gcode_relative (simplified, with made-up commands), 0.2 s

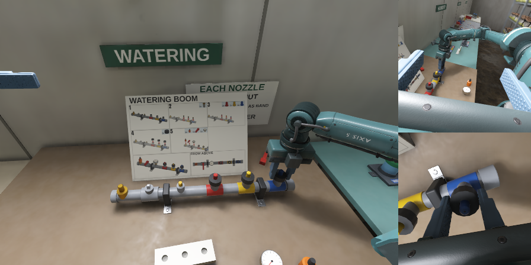R 408 -369 99, 0 1 -100, -34 -94 -1, 37. L 362 140 449, -8 -99 -7, -100 8 0, 110. Base. Camera 113 -25 549, 77 -22 -60, -28 -96 0

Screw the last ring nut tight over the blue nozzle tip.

T1 G91 G1 X0.1 Y-0.2 Z-0.3 A0.0 B0.0 C-22.6 S28.0
